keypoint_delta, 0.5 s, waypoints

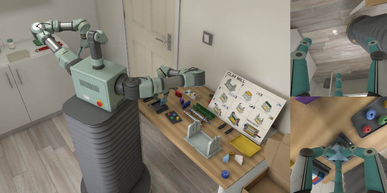R 78 1129 1433, 0 100 0, -64 0 -77, 20, tips 0 -19 132, 16 9 132, -16 9 132. L -435 883 1655, 0 100 0, 82 0 -57, 142, tips 0 82 147, 71 -41 147, -71 -41 147. Base. Camera 1187, -2 60 80, 100 4 0

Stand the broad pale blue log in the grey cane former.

R498506500495500489515501511t500501499i496498498m504499498 L500500500500500500500500500 B500500500
